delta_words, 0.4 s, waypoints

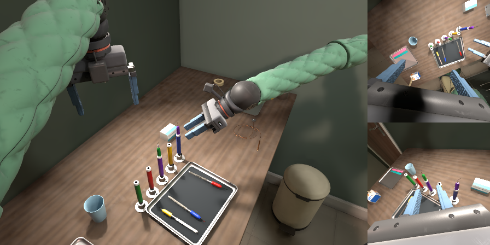R 7 513 582, -82 57 -11, -8 8 99, 38. L -175 305 442, 0 100 0, 95 0 31, 110. Camera 731, -1 63 77, 100 2 0

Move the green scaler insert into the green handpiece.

R left 55 down 36 near 23 tipaway 4 ccw 3 tipleft 5 L down 1 away 1
